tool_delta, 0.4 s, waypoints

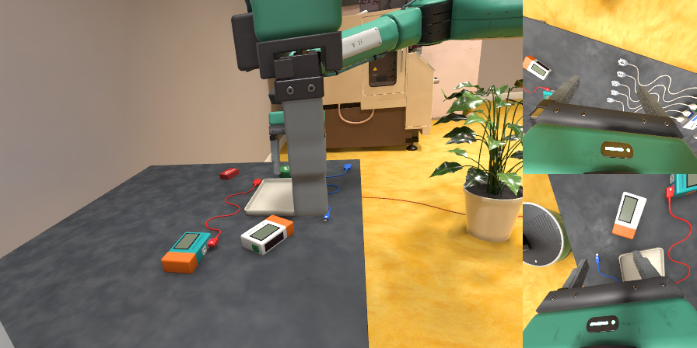R 51 240 645, -7 96 -26, -96 1 29, 85. L 29 88 244, 0 100 0, -15 0 -99, 110. Camera 367, -4 35 94, 99 12 0

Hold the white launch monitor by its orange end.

R527530556484509548500 L500500500500500500500
